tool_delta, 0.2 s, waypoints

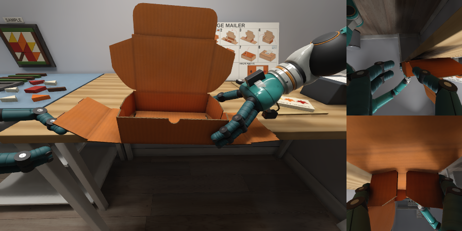R 96 171 263, -79 61 5, -2 5 -100, 126, tips 0 -76 145, 12 74 147, -12 75 145. L -219 157 168, 88 44 18, -12 -16 98, 37, tips 0 25 143, 12 -28 145, -12 -29 145. Base. Head 0 32. Camera 999, 0 53 85, 100 0 0

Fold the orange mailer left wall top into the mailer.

R504500505501501501495t500520506i500484505m500487505 L486511500505504522534t500522502i500486501m500488501 B500500500
